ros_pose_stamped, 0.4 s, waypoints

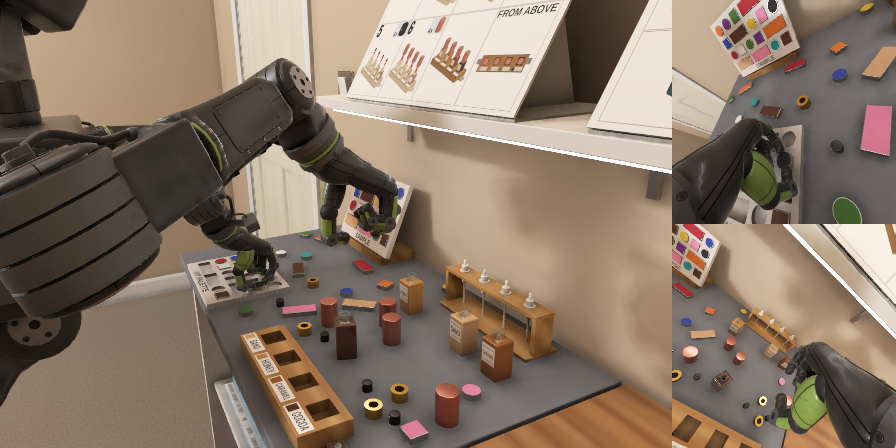R 411 -310 212, 0 1 -100, 100 2 0, 18, tips 17 24 106, 17 70 108, 6 43 74, -10 40 66, -21 39 60. L 362 57 9, -3 -4 -100, -87 -49 4, 12, tips 18 -28 107, 18 -64 108, 6 -45 63, -10 -43 56, -22 -42 50. Base. Camera 126 -876 448, 38 87 -31, 91 -42 -4
right_pose: {position: {x: 0.4108, y: -0.3095, z: 0.2122}, orientation: {x: -0.701, y: -0.713, z: -0.004, w: 0.001}}
right_gripper: {position: 0.0176}
right_thumb: {thumb_x: 0.0167, thumb_y: 0.0242, thumb_z: 0.1060}
right_index: {index_x: 0.0168, index_y: 0.0704, index_z: 0.1076}
right_middle: {middle_x: 0.0061, middle_y: 0.0432, middle_z: 0.0740}
right_ring: {ring_x: -0.0100, ring_y: 0.0400, ring_z: 0.0658}
right_little: {little_x: -0.0212, little_y: 0.0394, little_z: 0.0595}
left_pose: {position: {x: 0.3616, y: 0.0572, z: 0.0086}, orientation: {x: 0.863, y: -0.504, z: -0.001, w: 0.025}}
left_gripper: {position: 0.0116}
left_thumb: {thumb_x: 0.0176, thumb_y: -0.0283, thumb_z: 0.1067}
left_index: {index_x: 0.0180, index_y: -0.0644, index_z: 0.1079}
left_middle: {middle_x: 0.0063, middle_y: -0.0454, middle_z: 0.0629}
left_ring: {ring_x: -0.0098, ring_y: -0.0431, ring_z: 0.0560}
left_little: {little_x: -0.0218, little_y: -0.0418, little_z: 0.0504}
base: {forward: 0.0000, left: 0.0000, turn_left: 0.000}

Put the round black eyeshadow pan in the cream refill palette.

right_pose: {position: {x: 0.4108, y: -0.3094, z: 0.2122}, orientation: {x: -0.701, y: -0.713, z: -0.004, w: 0.001}}
right_index: {index_x: 0.0166, index_y: 0.0704, index_z: 0.1075}
right_middle: {middle_x: 0.0062, middle_y: 0.0431, middle_z: 0.0741}
right_ring: {ring_x: -0.0101, ring_y: 0.0399, ring_z: 0.0658}
right_little: {little_x: -0.0216, little_y: 0.0397, little_z: 0.0594}
left_pose: {position: {x: 0.3615, y: 0.0572, z: 0.0089}, orientation: {x: 0.863, y: -0.505, z: -0.001, w: 0.026}}
left_gripper: {position: 0.0146}
left_thumb: {thumb_x: 0.0177, thumb_y: -0.0268, thumb_z: 0.1067}
left_index: {index_x: 0.0179, index_y: -0.0669, index_z: 0.1079}
left_middle: {middle_x: 0.0063, middle_y: -0.0455, middle_z: 0.0629}
left_ring: {ring_x: -0.0100, ring_y: -0.0429, ring_z: 0.0559}
left_little: {little_x: -0.0214, little_y: -0.0418, little_z: 0.0503}
base: {forward: -0.0001, left: 0.0000, turn_left: 0.000}
